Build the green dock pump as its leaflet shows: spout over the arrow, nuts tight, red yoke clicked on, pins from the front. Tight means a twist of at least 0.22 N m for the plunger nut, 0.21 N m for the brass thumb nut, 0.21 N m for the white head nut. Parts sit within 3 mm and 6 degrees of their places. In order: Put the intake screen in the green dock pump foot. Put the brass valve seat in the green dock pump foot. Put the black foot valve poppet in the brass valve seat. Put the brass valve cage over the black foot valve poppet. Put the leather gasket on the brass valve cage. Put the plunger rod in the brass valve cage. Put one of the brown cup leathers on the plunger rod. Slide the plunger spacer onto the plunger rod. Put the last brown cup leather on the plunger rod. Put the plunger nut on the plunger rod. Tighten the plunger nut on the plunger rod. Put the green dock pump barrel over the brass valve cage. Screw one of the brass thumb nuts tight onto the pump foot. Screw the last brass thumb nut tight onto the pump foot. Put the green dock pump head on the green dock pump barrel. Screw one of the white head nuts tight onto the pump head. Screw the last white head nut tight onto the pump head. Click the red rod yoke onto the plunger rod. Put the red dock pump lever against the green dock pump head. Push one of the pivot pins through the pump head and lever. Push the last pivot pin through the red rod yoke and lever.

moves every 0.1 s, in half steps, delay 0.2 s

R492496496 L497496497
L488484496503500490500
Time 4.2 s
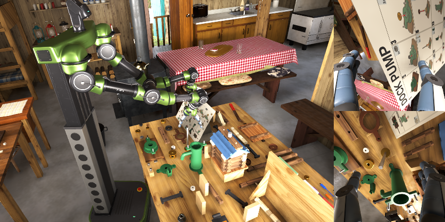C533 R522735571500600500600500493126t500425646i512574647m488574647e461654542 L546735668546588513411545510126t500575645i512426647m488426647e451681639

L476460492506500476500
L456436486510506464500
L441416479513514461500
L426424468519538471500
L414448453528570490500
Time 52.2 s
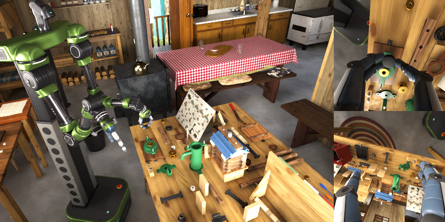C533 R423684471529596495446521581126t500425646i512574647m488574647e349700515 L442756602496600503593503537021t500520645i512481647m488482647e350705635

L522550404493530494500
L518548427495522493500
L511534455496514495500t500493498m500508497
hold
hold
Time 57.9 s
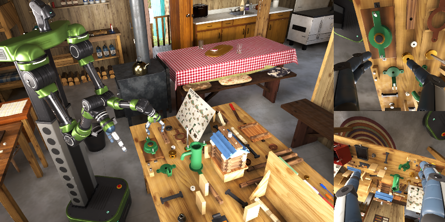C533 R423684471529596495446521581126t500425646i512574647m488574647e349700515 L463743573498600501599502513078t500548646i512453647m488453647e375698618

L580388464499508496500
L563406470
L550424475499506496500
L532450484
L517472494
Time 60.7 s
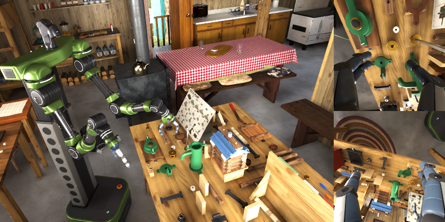C533 R423711471529596495446521581126t500425646i512574647m488574647e348727515 L485742563500600501600500506078t500548646i512453647m488453647e396709605

R497556503e502558499 L498558501e502556499
R496556501e502558499 L499556503e504556499
R498556501e502558499 L499556503e502556499
R498556501e504558499 L499554503e502556499
R499550503e507556497 L499550503e504556499
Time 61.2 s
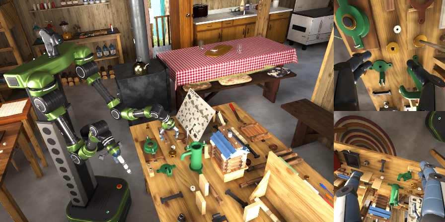C533 R423723471529596495446521581126t500425646i512574647m488574647e348738515 L484753563500600501600500506078t500548646i512453647m488453647e396720605

R499540503e512550493 L499540503e506550498
R499524503e511536494 L499526503e504536499
hold
hold
hold
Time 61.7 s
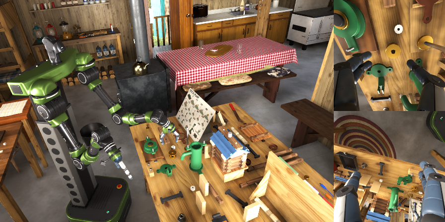C533 R423732471529596495446521581126t500425646i512574647m488574647e349748515 L485762563500600501600500506078t500548646i512453647m488453647e396731605

L496500501
hold
hold
L507510497498506501500
L519520493498512501500
L524526491497516499500
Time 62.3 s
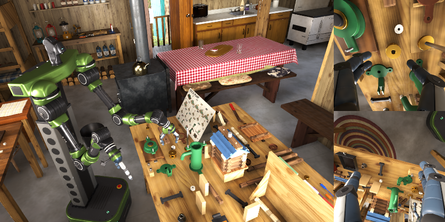C533 R423732471529596495446521581126t500425646i512574647m488574647e349749515 L484763563500600501600500506078t500548646i512453647m488453647e396732605

L524526489497516499500
L516518492
hold
hold
hold
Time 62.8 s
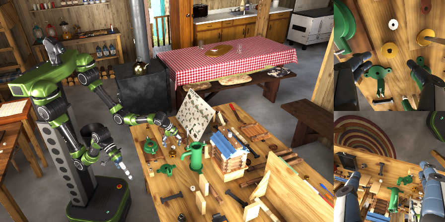C533 R423732471529596495446521581126t500425646i512574647m488574647e349749515 L489767561499600500600501497078t500548646i512453647m488453647e398730605

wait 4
L499524503
L498548501502502499500
L498568501
L498572501
L498566501
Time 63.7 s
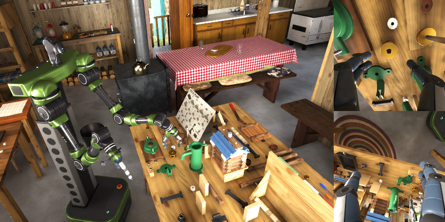C533 R423732471529596495446521581126t500425646i512574647m488574647e349749515 L489770561500600500600500497078t500548646i512453647m488453647e398730605

L499558503499500498500
L499546503
L497538503
hold
L496514501
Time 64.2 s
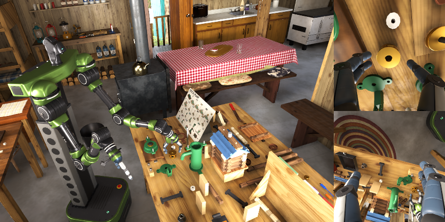C533 R423732471529596495446521581126t500425646i512574647m488574647e349749515 L489783561500600500600500496078t500548646i512453647m488453647e397732606

L498504501
hold
hold
hold
Lt500495500i500505500m500505500
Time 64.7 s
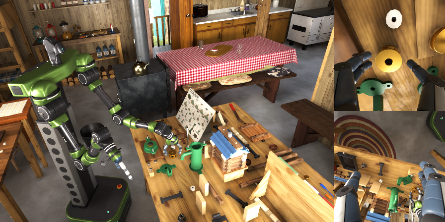C533 R423732471529596495446521581126t500425646i512574647m488574647e349749515 L489786560500600500600500496078t500548646i512453647m488453647e397732606

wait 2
Lt500495500i500505500m500505500
Lt500495500i500505500m500505500
Lt500495500i500505500m500505500
Lt500495500i500505500m500505500
Lt500495500i500505500m500505500
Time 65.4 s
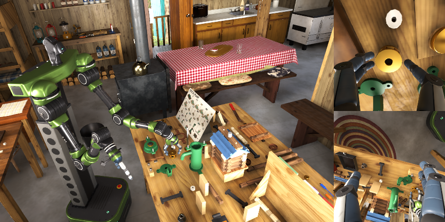C533 R423732471529596495446521581126t500425646i512574647m488574647e349749515 L489786561500600500600500496064t500541646i512460647m488460647e397732606

Lt500495500i500505500m500505500
Lt500495500i500505500m500505500
Lt500499500i500501500m500501500
Lt500494499i500505499m500505499
Lt500488497i500509498m500509498
Lt500484496i500513498m500512498
Li500512498m500512498
Lt500484496i500513497m500513497
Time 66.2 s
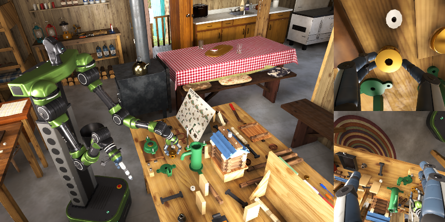C533 R423732471529596495446521581126t500425646i512574647m488574647e349749515 L489786561500600500600500496051t500534645i512466647m488466647e397732606

hold
hold
hold
L499496503
L499494503
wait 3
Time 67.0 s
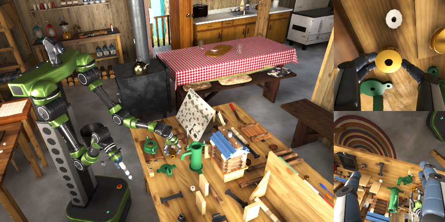C533 R423732471529596495446521581126t500425646i512574647m488574647e349749515 L489786561500600500600500496050t500533645i512467646m488467646e397732606

L499478503
L499458503
L495430504500498500500
L483410506501496502500
L459394515506490504500
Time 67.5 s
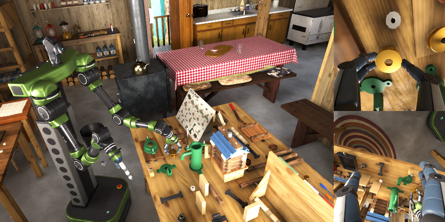C533 R423732471529596495446521581126t500425646i512574647m488574647e349749515 L489783561500600500600500496050t500533645i512467646m488467646e397732606

L428386525510484505500
L400388535511480502500
L382394544511478500500
L368414553507480497500
L365436561503482497500
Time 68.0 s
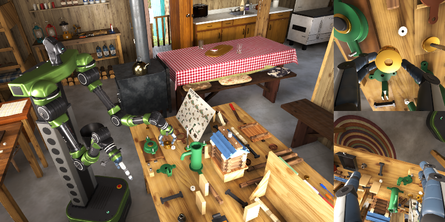C533 R423733471529596495446521581126t500425646i512574647m488574647e349749515 L479763564499600504600501504050t500533645i512467646m488467646e394734606

L373470565497488497500
L388498565493492498500
L410522557490496502500
L434534546491500503500
L458530531
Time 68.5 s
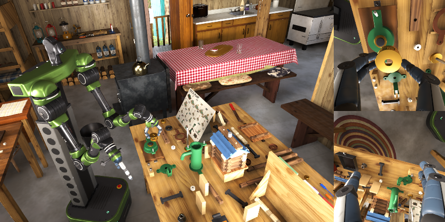C533 R423732471529596495446521581126t500425646i512574647m488574647e349749515 L455755575502600504599498514050t500533645i512466646m488467646e379744613

hold
hold
hold
hold
hold
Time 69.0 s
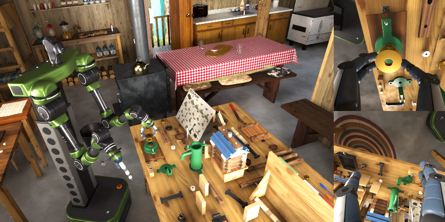C533 R423732471529596495446521581126t500425646i512574647m488574647e349749515 L448759580500600500599500513050t500533645i512466646m488467646e370749619

hold
hold
L499498503
L499500503
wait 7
L498514501498500501500
L498532501
L499542503
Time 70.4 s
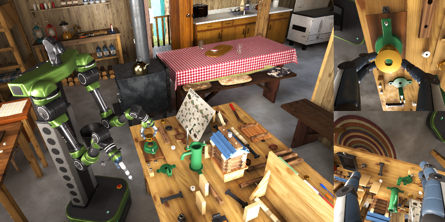C533 R423732471529596495446521581126t500425646i512574647m488574647e349749515 L448760580500600500599500513050t500533645i512466646m488467646e370749620

L499542503
L499536503
L498528501
L498516501
L498508501
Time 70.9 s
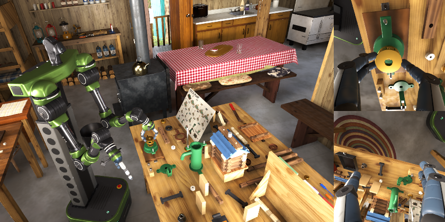C533 R423732471529596495446521581126t500425646i512574647m488574647e349749515 L448767580499600500599501513050t500533645i512466646m488467646e368750621

hold
hold
hold
hold
L498500501
L497504503
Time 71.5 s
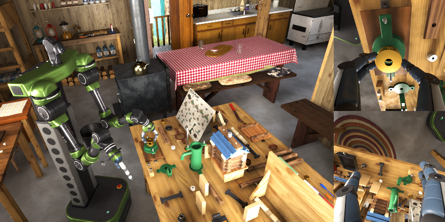C533 R423732471529596495446521581126t500425646i512574647m488574647e349749515 L448769580500600500599500513050t500533645i512466646m488467646e367750622

L497508503
L497510503
L498510501
L498510501
L498508501
L498508501
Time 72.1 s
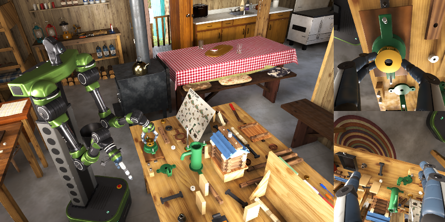C533 R423732471529596495446521581126t500425646i512574647m488574647e349749515 L448771580500600500599500513050t500533645i512466646m488467646e366751623

hold
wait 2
L499504503t500489498i500510499m500510499
Lt500496500i500503500m500503500
Lt500501500i500499500m500499500
Lt500502500i500498500m500498500
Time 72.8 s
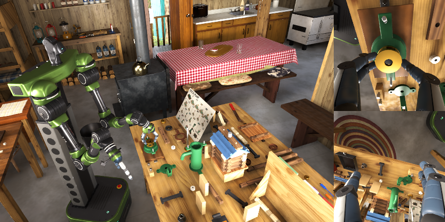C533 R423732471529596495446521581126t500425646i512574647m488574647e349749515 L448773580500600499599500513050t500533645i512466646m488466646e366751623

L498502501t500503500i500497500m500497500
Lt500504500i500496500m500496500
L498498501t500509500i500492500m500492500
hold
hold
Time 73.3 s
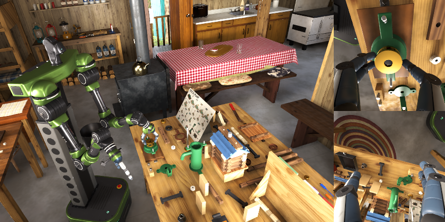C533 R423732471529596495446521581126t500425646i512574647m488574647e349749515 L448773580500600500599500513061t500539645i512461647m488461647e365751623

Li500498500
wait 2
L498470501t500508500i500492500m500492500
L501440504t500517500i500484500m500484500
L518418513500496500500t500519500i500482500m500482500
L538418527501492502500t500513500
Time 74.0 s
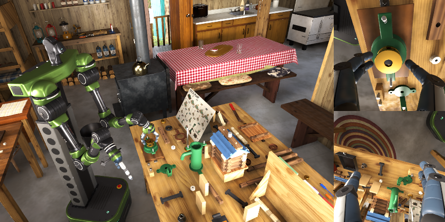C533 R423732471529596495446521581126t500425646i512574647m488574647e349749515 L448773580500600500599501513074t500546645i512455647m488455647e366751623

L571432548500486504500
L603448564500480506500
L626464575502480506500
L640476578504482505500
L645490574505486502500
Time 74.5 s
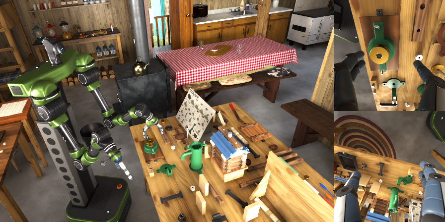C533 R423732471529596495446521581126t500425646i512574647m488574647e349749515 L457759585498600499598502519110t500564645i512438647m488438647e376747619

L646504571504488500500
L640524567506492498500
L631542566
L612556561502498493500
L593562555499498492500
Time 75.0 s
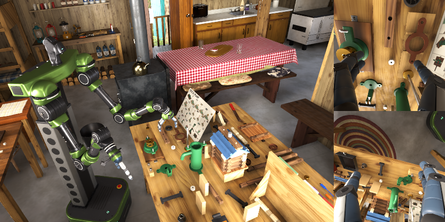C533 R423732471529596495446521581126t500425646i512574647m488574647e349749515 L485758599495600502596504529110t500564645i512437647m488438647e396737619

L571560548497498491500
L553552540495498491500
L531536527
hold
L504508505499500496500
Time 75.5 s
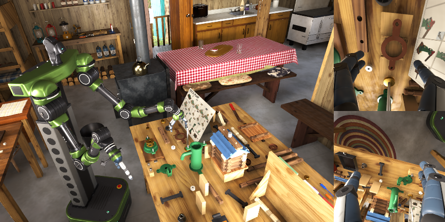C533 R423732471529596495446521581126t500425646i512574647m488574647e349749515 L503768610498600501595502531110t500564645i512437647m488438647e405731623

hold
hold
hold
hold
hold
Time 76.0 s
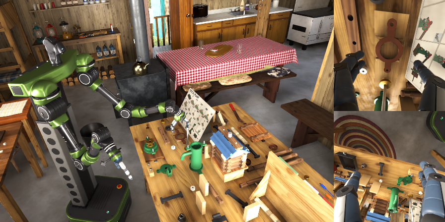C533 R423732471529596495446521581126t500425646i512574647m488574647e349749515 L506771611500600500595500531110t500564645i512437647m488438647e405731624

hold
L498524501
L499548498
L499570498
L499572498
L497568499
L497560499
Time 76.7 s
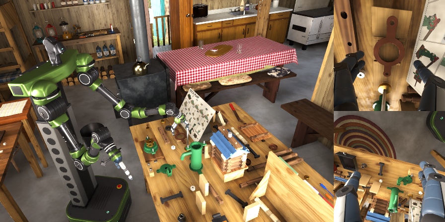C533 R423732471529596495446521581126t500425646i512574647m488574647e349749515 L506778611500600500595500531110t500564645i512437647m488438647e405731624

L497548499
L498538501
L498524501
hold
hold
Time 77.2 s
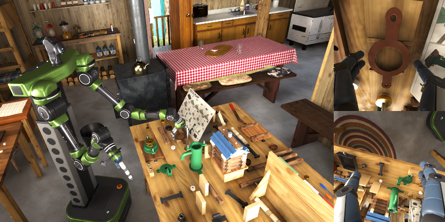C533 R423732471529596495446521581126t500425646i512574647m488574647e349749515 L506789611500600500595500531110t500564645i512437647m488438647e404732624

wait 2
Lt500495500i500504500m500504500
Lt500488500i500512500m500512500
Lt500491500i500507500m500507500
Lt500496500i500503500m500503500
Lt500494500i500505500m500505500
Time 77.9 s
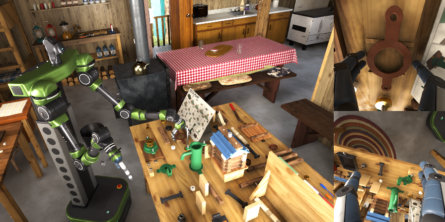C533 R423732471529596495446521581126t500425646i512574647m488574647e349749515 L506790611500600500595500531096t500557645i512444647m488444647e404732624

hold
Lt500494500i500505500m500505500
Lt500494500i500506500m500506500
Li500506500
hold
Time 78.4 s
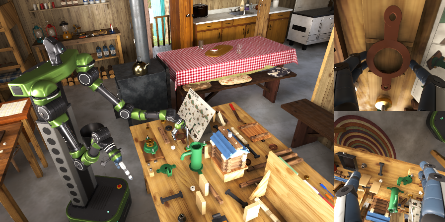C533 R423732471529596495446521581126t500425646i512574647m488574647e349749515 L506790611500600500595500531087t500551645i512448646m488448647e404732624

Lt500498500i500504500m500504500
Lt500499500i500503500m500503500
hold
Lt500500501i500502500m500502500
hold
L498496501
L498478501
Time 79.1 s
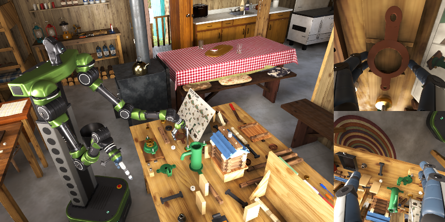C533 R423732471529596495446521581126t500425646i512574647m488574647e349749515 L506790611500600500595500531084t500549645i512449646m488449646e404732624

L498458501t500500499
L491430499498498501500i500501500m500501500
L479410495
L457398482499496503500
L432396468501494504500
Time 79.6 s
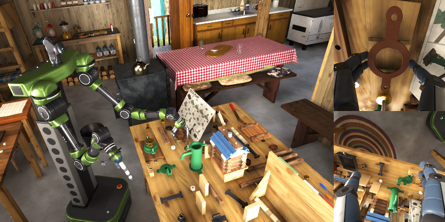C533 R423732471529596495446521581126t500425646i512574647m488574647e349749515 L506785611500600500595500531084t500550645i512450646m488450646e404732624

L413404451502492506500
L401412441502490506500
L393426431501492508500
L389436426501492508500
L384450424
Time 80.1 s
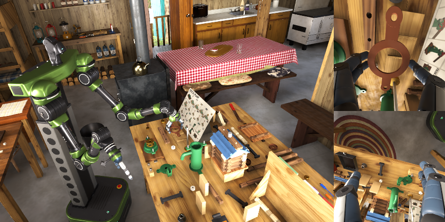C533 R423732471529596495446521581126t500425646i512574647m488574647e349749515 L494767604499600500594501535084t500551645i512450646m488450646e399736622

L378462424
L373478428
L370494433
L376516442499504498500
L384534452499508496500
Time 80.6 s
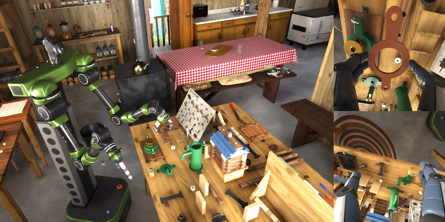C533 R423732471529596495446521581126t500425646i512574647m488574647e349749515 L472757590496600500592503538084t500551645i512450646m488450646e389741616

L402544466500512494500
L421546478500514494500
L449534489
hold
hold
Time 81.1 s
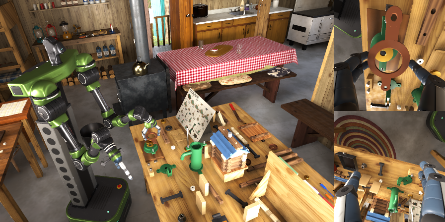C533 R423732471529596495446521581126t500425646i512574647m488574647e349749515 L450763580500600500595500532084t500551645i512450646m488450646e370749619

hold
hold
hold
hold
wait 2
L499514503503498497500
